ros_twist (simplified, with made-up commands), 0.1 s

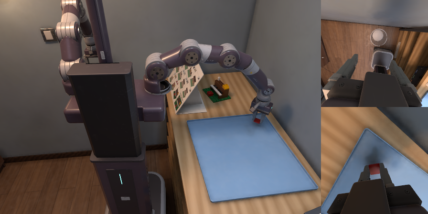R 96 -728 50, 10 -8 -99, -61 -79 0, 31. L 477 225 197, 0 0 -100, 0 -100 0, 94. Base. Camera -848 -235 886, 79 3 -62, 1 -100 -4

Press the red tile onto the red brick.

right_twist: {linear: {x: 0.189, y: 0.133, z: 0.066}, angular: {x: -0.02, y: 0.06, z: 0.60}}
right_gripper: {position: 0.021}
left_twist: {linear: {x: 0.003, y: 0.001, z: -0.002}, angular: {x: 0.00, y: 0.00, z: 0.00}}
left_gripper: {position: 0.094}
cmd_vel: {linear: {x: 0.000, y: 0.000}, angular: {z: 0.00}}
